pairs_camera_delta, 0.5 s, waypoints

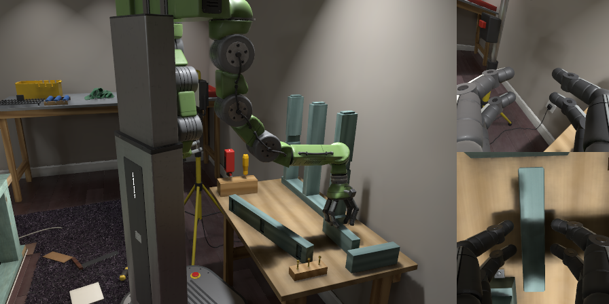R 421 262 1308, 7 100 6, -96 9 -28, 46, tips 18 -31 147, 18 31 147, -18 31 147, -18 -31 147. L -175 -27 1770, 42 -22 88, 87 -19 -46, 46, tips 18 31 147, 18 -31 146, -18 -31 146, -18 31 147. Base. Camera 743, 1 -95 -31

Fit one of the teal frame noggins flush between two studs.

R: position x=+0 y=+44 z=+14 rotation rx=+0.4 ry=-0.1 rz=+0.1 grip=-12 thumb thumb_x=+0 thumb_y=+6 thumb_z=+0 index index_x=+0 index_y=-6 index_z=+0 middle middle_x=+0 middle_y=-5 middle_z=+0 ring ring_x=+0 ring_y=+5 ring_z=+0 | L: position x=+0 y=+0 z=+0 grip=+1 index index_x=+0 index_y=+0 index_z=+0 middle middle_x=+0 middle_y=+0 middle_z=+0 ring ring_x=+0 ring_y=+0 ring_z=+0 | base forward=+0 left=+0 turn_left=+0.0
